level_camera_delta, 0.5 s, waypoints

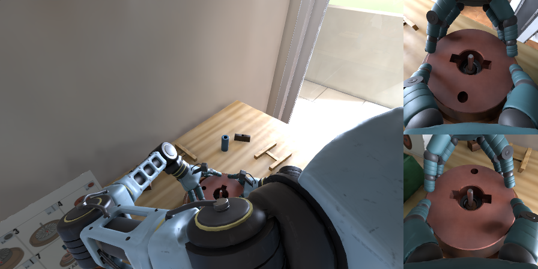R 74 646 384, -71 67 20, 27 1 96, 112, tips 19 -75 125, 19 75 126, -19 77 124, -19 -78 124. L 15 644 398, 68 71 -16, -23 -1 -97, 112, tips 19 73 127, 19 -74 127, -19 -77 125, -19 76 125. Base. Camera 737, -2 68 73, 100 3 0

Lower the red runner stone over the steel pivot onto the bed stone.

R500503500500501501500i500500500m500452511r500547511 L499503501500500499500t500500500i500500500m500548511r500453510 B500500500
